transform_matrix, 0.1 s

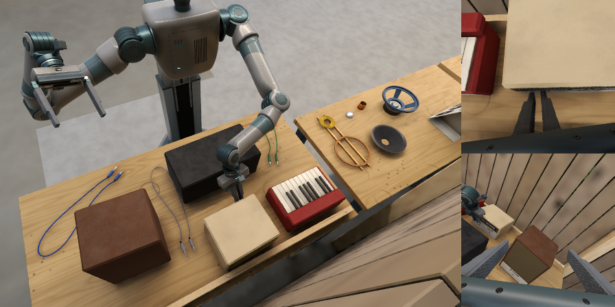R 410 -482 508, 90 12 -42, 30 -86 41, 128. L 722 -46 86, 40 8 -91, 17 -99 -1, 13. Base. Camera 1070 -358 1168, -45 30 -84, 46 89 8
right matrix: 0.313 0.303 0.900 0.410 0.492 -0.862 0.119 -0.482 0.812 0.406 -0.419 0.508; gripper: 0.128
left matrix: 0.903 0.166 0.397 0.722 0.148 -0.986 0.078 -0.046 0.404 -0.011 -0.915 0.086; gripper: 0.013
base: 0.000 0.000 0.000

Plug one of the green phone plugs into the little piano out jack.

right matrix: 0.313 0.303 0.900 0.412 0.492 -0.862 0.119 -0.482 0.812 0.406 -0.419 0.507
left matrix: 0.893 0.166 0.418 0.706 0.150 -0.986 0.070 -0.051 0.424 0.000 -0.906 0.097; gripper: 0.014
